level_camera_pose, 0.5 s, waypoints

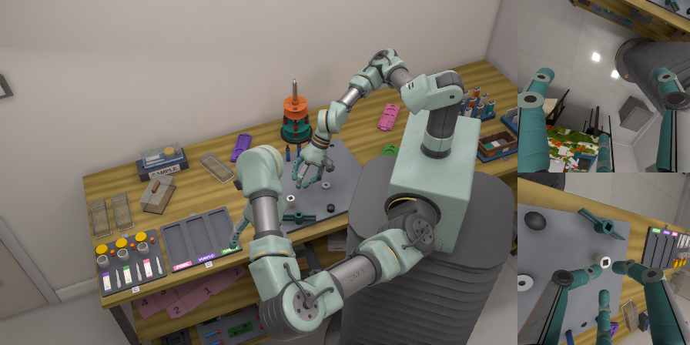R 39 1310 1167, -41 85 -34, -91 -39 12, 34, tips 0 -11 146, 19 11 146, -35 21 147. L -57 966 699, 0 100 0, 36 0 93, 142, tips 0 82 147, 71 -41 147, -71 -41 147. Base. Camera 1429, -6 73 68, 100 8 0
R510828542459585466409461512034t500500500i500500500m500500500 L486741425500600500536500593142t500500500i500500500m500500500 B500500500

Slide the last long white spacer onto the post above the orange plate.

R501845536460585465409461510034t500500499
